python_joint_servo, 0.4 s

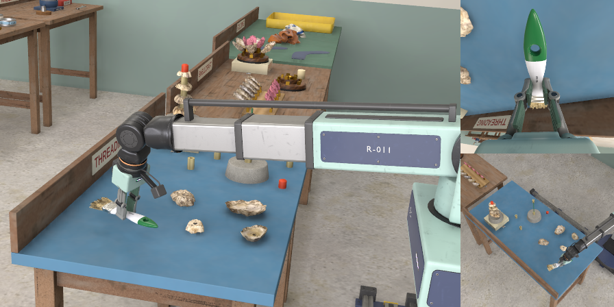R joints 10 82 126 126 -12 -70 19, 785 -178 71, 18 -24 -95, 45 89 -14, 19. Torso joints 696. Base. Camera 299 1162 730, 17 -93 -33, -98 -20 7
arm.servo_j([0.177, 1.434, 0.126, 0.126, -0.217, -1.216, 0.324])
arm.gripper.move(0.019)
torso.move(0.696)
base.move(0.000, 0.000, 0.000)

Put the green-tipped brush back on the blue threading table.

arm.servo_j([0.126, 1.366, 0.134, 0.134, -0.218, -1.093, 0.670])
arm.gripper.move(0.000)
